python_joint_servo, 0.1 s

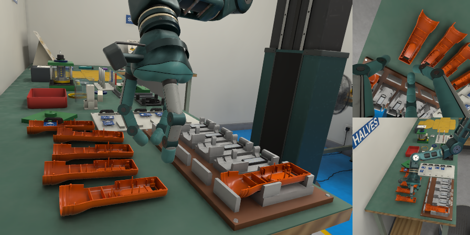R joints -30 19 69 37 -72 104, 437 275 85, 6 1 -100, 14 -99 0, 40, tips 0 -60 153, 11 6 152, -11 6 152. Torso joints 839. Base. Camera 537 634 225, -35 -90 -27, -94 34 8
arm.servo_j([-0.521, 0.339, 1.206, 0.652, -1.264, 1.821])
arm.gripper.move(0.040)
arm.move_thumb(0.000, -0.060, 0.153)
arm.move_index(0.011, 0.006, 0.152)
arm.move_middle(-0.011, 0.006, 0.152)
torso.move(0.839)
base.move(0.000, 0.000, 0.000)

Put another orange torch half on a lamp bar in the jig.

arm.servo_j([-0.478, 0.411, 1.083, 0.669, -1.242, 1.737])
